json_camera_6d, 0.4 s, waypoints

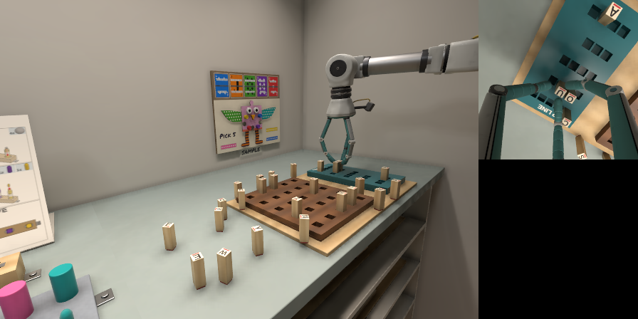R 341 1 769, 11 95 28, -76 26 -59, 27, tips 0 -20 199, 17 10 199, -17 10 199. Base. Camera 258, -5 -97 -23
{"arm": {"position": [0.341, 0.001, 0.769], "rotation": [0.636, 0.146, -0.757, -0.764, 0.258, -0.592], "gripper": 0.027, "thumb": [0.000, -0.020, 0.199], "index": [0.017, 0.010, 0.199], "middle": [-0.017, 0.010, 0.199]}, "base": [0.000, 0.000, 0.000]}

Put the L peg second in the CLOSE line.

{"arm": {"position": [0.282, -0.020, 0.753], "rotation": [0.720, 0.126, -0.682, -0.688, 0.252, -0.680], "gripper": 0.027, "thumb": [0.000, -0.019, 0.199], "index": [0.017, 0.010, 0.199], "middle": [-0.017, 0.010, 0.199]}, "base": [0.000, 0.000, 0.000]}
